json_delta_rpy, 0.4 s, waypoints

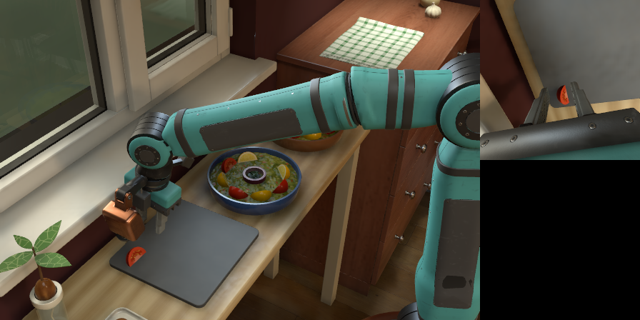R 594 310 83, 15 2 -99, -97 -18 -15, 38. Camera -127 819 885, 54 -59 -60, -73 -68 0

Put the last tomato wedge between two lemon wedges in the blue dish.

{"arm": {"position": {"x": 6.3, "y": 51.4, "z": -26.4}, "rotation": {"roll": 0.6, "pitch": -0.9, "yaw": 0.1}}}
